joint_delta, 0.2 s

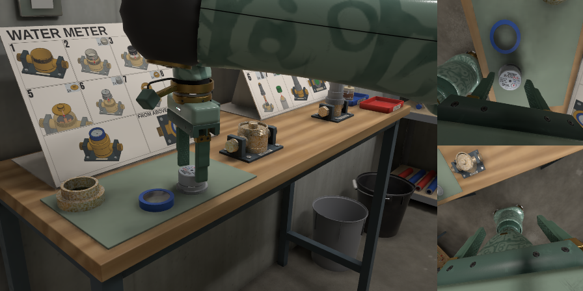R joints 147 30 -92 105 -92 123 -145, 398 -104 318, 0 0 -100, 0 -100 0, 110. L joints 116 49 -110 98 124 -93 151, 543 274 42, 1 0 -100, 97 -24 1, 64. Torso joints 215. Base. Camera 37 673 319, 69 -63 -35, -67 -74 2

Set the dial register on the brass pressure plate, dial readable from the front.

L482499500497480517495500 B500500500
